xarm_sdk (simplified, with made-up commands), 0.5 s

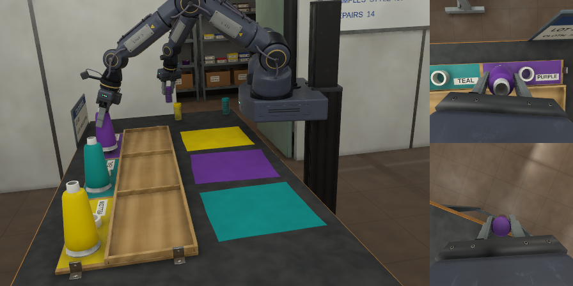R 525 -332 104, 21 -27 -94, -79 -62 1, 35. L 667 286 125, 34 3 -94, 8 -100 0, 53. Base. Camera 218 1603 470, 4 -95 -32, -100 -3 -5
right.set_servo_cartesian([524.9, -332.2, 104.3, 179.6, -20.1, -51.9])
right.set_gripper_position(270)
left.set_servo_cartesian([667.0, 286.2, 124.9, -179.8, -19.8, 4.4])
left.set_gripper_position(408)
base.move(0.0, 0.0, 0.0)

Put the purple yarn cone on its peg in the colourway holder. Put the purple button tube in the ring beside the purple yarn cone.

right.set_servo_cartesian([524.7, -332.4, 104.4, 179.6, -20.1, -51.9])
right.set_gripper_position(227)
left.set_servo_cartesian([666.7, 286.5, 106.4, -179.8, -19.8, 4.5])
left.set_gripper_position(359)
base.move(-0.1, 0.0, 0.0)
